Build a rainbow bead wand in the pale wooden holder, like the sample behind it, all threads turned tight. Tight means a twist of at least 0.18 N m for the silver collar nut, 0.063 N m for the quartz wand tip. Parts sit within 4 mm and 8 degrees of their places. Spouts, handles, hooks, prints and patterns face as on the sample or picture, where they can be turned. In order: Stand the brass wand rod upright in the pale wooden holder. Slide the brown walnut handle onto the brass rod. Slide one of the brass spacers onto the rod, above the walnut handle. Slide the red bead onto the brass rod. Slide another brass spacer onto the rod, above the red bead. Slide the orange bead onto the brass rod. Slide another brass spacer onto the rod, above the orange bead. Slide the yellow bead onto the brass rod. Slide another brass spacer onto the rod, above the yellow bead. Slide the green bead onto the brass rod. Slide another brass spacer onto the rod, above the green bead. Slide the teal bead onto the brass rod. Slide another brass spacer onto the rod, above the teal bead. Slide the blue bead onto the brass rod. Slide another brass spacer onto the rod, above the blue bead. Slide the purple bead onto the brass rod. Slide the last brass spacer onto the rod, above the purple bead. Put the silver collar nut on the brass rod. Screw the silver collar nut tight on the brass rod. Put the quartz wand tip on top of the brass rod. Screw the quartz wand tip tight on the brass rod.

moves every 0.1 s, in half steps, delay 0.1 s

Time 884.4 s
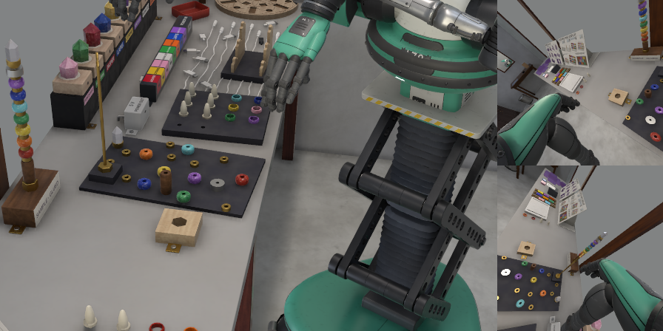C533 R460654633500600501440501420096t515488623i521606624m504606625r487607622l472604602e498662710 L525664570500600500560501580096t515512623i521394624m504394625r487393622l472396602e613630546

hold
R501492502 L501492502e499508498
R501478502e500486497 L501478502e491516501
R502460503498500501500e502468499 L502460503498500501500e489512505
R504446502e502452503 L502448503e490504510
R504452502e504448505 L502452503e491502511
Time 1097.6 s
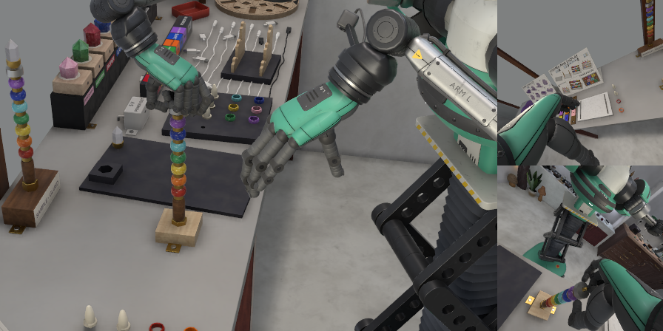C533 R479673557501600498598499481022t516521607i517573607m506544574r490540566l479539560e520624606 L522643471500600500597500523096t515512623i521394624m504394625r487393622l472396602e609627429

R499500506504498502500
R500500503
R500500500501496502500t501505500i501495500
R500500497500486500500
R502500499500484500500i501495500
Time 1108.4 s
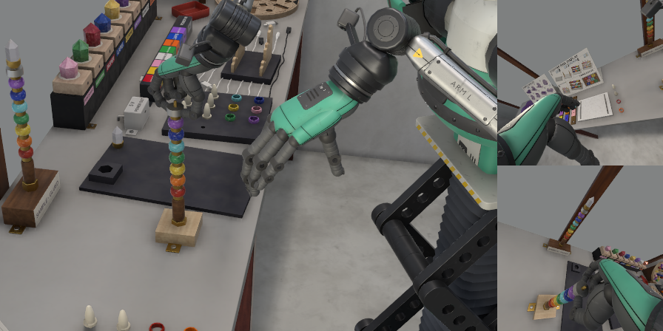C533 R478673558499600499424500565013t517528606i518566607m507545563r490543556l478542551e526604623 L522642471500600499597501523096t515512623i521394624m504394625r487393622l472396602e609627429

R503500498502606496500e488520412
R503500498500574497500
R504500499500534497500
hold
hold
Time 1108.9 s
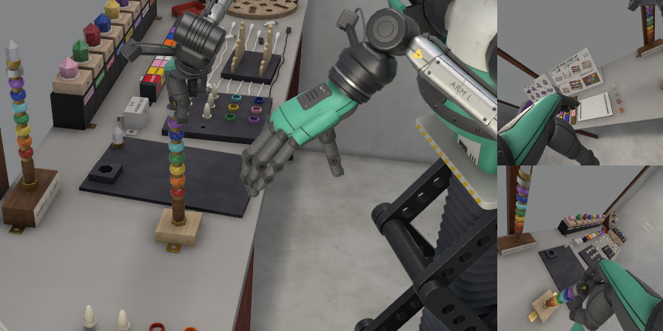C533 R479673558500600500477500597013t517528606i518566607m507545563r490543556l478542551e524606606 L522643471500600500597501523096t515512623i521394624m504394625r487393622l472396602e609627429

hold
hold
R499498498500496500500t501507497i501492497
R500498500500492500500t500501500i500498500
R500500500500480500500t500499500i500501500
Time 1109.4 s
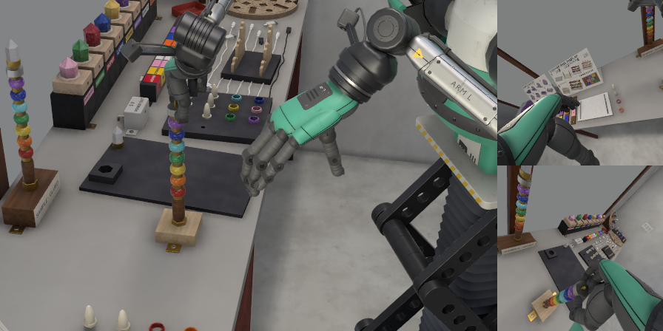C533 R479673558500600500475500597013t518528606i518566608m507545563r490543556l478542551e524606606 L522643471500600500597501523096t515512623i521394624m504394625r487393622l472396602e609627429

R501500502500464500500t499498500i500501500e506484525
R498500501500432500500t499497500i500501499
R498498501500404500500t499497500i500502500e516474575
R498498501500388500500t499494501i499505500m500499503r500498502l500499502
R500498503501386502500t499496500m500500506r500499504l500499503e524490597
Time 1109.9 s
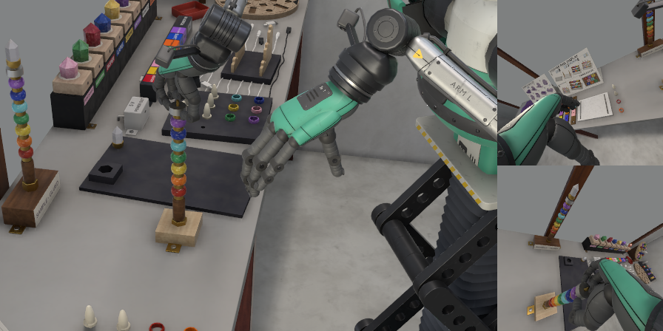C533 R478673558500600500427500569018t517524607i517569608m507545563r490543556l478542551e525602616 L522643471500600500597501523096t515512623i521394624m504394625r487393622l472396602e609627429

R501500502501386502500t500498500m500500506r500497504l501498506
R500498500500386500500m500500506r500499506l501499504e532512601
R497500500500386500500m500499505r500499503l500500503
R497498500498388501500m500499504r500500502l500500502e531528579
R498500501498398501500r500500502
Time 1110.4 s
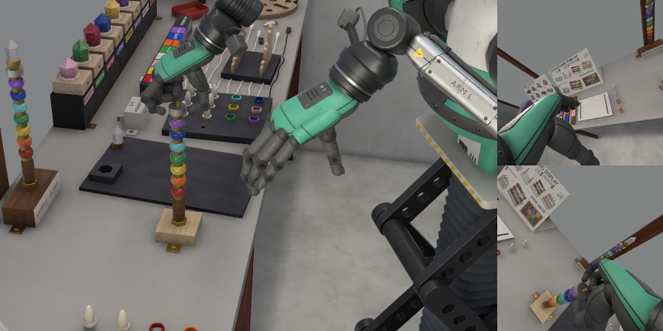C533 R478673558500600501404500474023t517521607i516573608m507544572r490540562l478540557e531604640 L522642471499600500597501523096t515512623i521394624m504394625r487393622l472396602e609626429

R498498501498408501500
R497500500499414498500r500500502l500500501
R497500500500416500500r500500502
R497500500500416500500e483562500
R497500500500410500500e477578485
